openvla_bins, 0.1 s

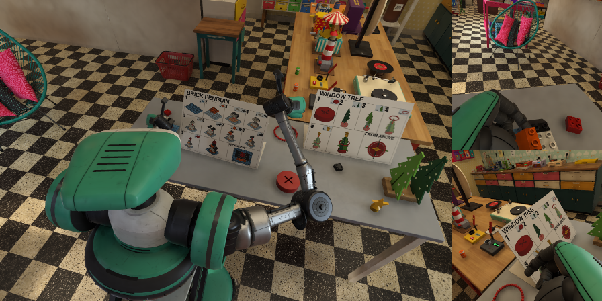R 246 -180 945, -7 -8 99, 99 -7 7, 29, tips 15 16 124, 15 77 125, 7 43 74, -10 40 66, -21 39 60. L -338 -161 1252, 19 -5 98, 97 18 -18, 14, tips 15 -26 124, 16 -65 125, 7 -43 67, -10 -40 60, -21 -36 55. Base. Camera 929, 1 -66 -75

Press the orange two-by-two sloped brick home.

128 128 128 128 128 128 77 128 128 128 128 128 128 128 128 128 128 128 128 128 128 128 128 125 125 132 128 129 0 128 134 131 128 123 131 128 128 128 128 128 128 128 128 128 128 128 128
